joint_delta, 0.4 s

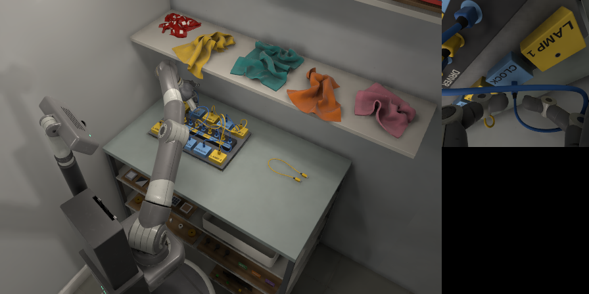R joints -28 58 47 46 -100 103 -28, 694 456 76, 45 -21 -87, 53 85 7, 19, tips 0 -23 158, 30 122 160, 0 20 160, -30 121 161. Torso joints 532. Base. Camera -233 -691 1381, 46 48 -74, 73 -69 0

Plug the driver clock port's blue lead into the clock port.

R486430480608465486553501t500500500i500503497m500501500r500504496 B500500500
